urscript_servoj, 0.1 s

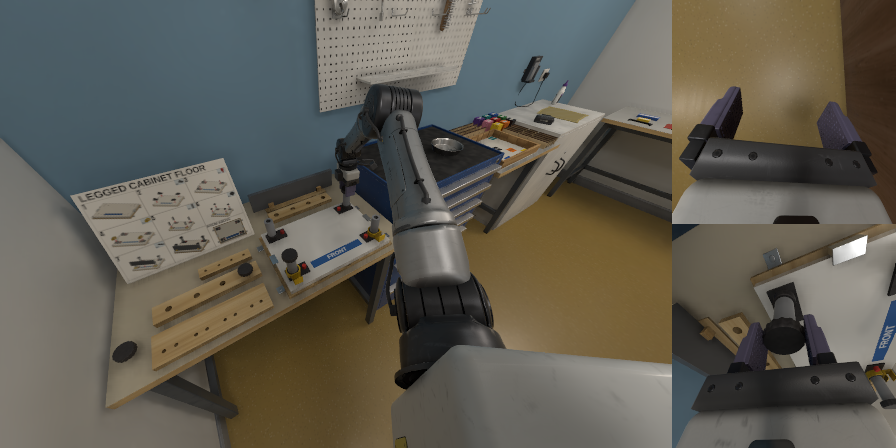R joints -17 117 -60 69 -12 48 83, 189 -828 966, 0 -1 -100, -47 88 0, 46. L joints 24 -11 138 48 6 9 140, 75 360 392, -31 44 -84, 93 31 -19, 94. Torso joints 337. Base. Head -85 44. Camera 167 -82 1491, 6 -72 -69, -100 -9 0
servoj([-0.3048, 2.0497, -1.0558, 1.1988, -0.2168, 0.8401, 1.4564]) # right
rq_move(130) # right
servoj([0.4204, -0.1892, 2.4073, 0.8370, 0.1015, 0.1524, 2.4366]) # left
rq_move(0) # left
set_torso([0.337])
set_base([0.000, 0.000, 0.0000])
set_head([-1.4823, 0.7678])

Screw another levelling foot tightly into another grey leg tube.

servoj([-0.3676, 2.0656, -1.0531, 1.1973, -0.1344, 0.8358, 1.6694]) # right
rq_move(149) # right
set_base([0.000, 0.000, -0.0002])
set_head([-1.4803, 0.7690])
